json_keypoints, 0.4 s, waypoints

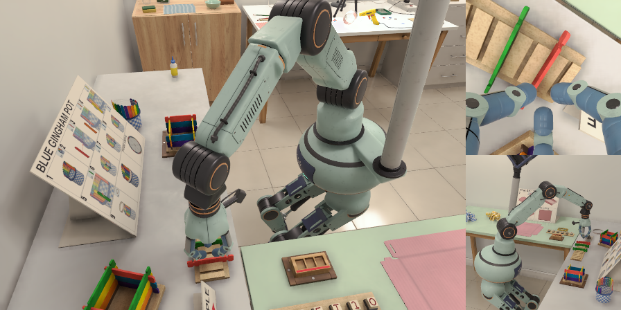R 446 357 79, 0 0 -100, 6 100 0, 16, tips 0 -16 147, 14 8 146, -13 8 146. Base. Camera 481 720 674, -18 -73 -66, -97 23 1
{"arm": {"points": [445.7, 357.1, 198.6, 444.6, 339.3, 78.6, 446.9, 374.8, 78.6], "thumb": [0.0, -15.7, 146.6], "index": [13.9, 8.2, 146.4], "middle": [-13.4, 7.8, 146.4]}, "base": [0.0, 0.0, 0.000]}

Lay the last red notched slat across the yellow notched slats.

{"arm": {"points": [445.1, 358.3, 153.8, 443.8, 340.0, 33.9, 446.4, 375.5, 33.7], "thumb": [0.0, -15.4, 146.6], "index": [13.4, 8.0, 146.6], "middle": [-13.3, 7.8, 146.5]}, "base": [-0.2, -0.1, 0.000]}
